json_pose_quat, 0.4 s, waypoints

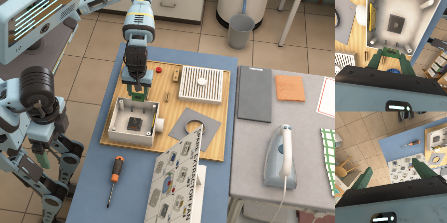R 329 -375 529, 0 0 -100, 0 100 0, 110. L 401 145 131, 0 1 -100, -100 -6 0, 49. Base. Camera 686 -894 1434, -9 60 -80, 98 21 4
{"right": {"position": [0.329, -0.375, 0.529], "rotation": [0.001, 0.000, 1.000, 0.000], "gripper": 0.110}, "left": {"position": [0.401, 0.145, 0.131], "rotation": [0.002, -0.729, 0.685, 0.003], "gripper": 0.049}, "base": [0.000, 0.000, 0.000]}

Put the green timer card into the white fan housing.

{"left": {"position": [0.400, 0.145, 0.092], "rotation": [-0.004, -0.728, 0.685, -0.001], "gripper": 0.044}}
